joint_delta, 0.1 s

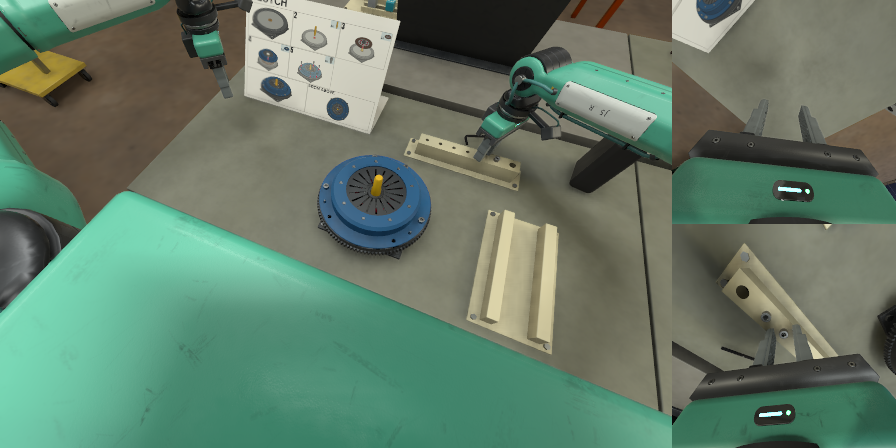R joints 87 22 -101 71 -89 77 -9, 703 -119 877, 0 1 -100, -85 52 0, 25. L joints 97 73 -96 97 92 -90 -23, 552 495 989, -1 -1 -100, -73 -68 1, 46. Torso joints 629. Base. Camera 115 28 1401, 43 19 -88, 40 -92 0

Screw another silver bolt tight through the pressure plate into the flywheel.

R499499500497500500498484 B500500500
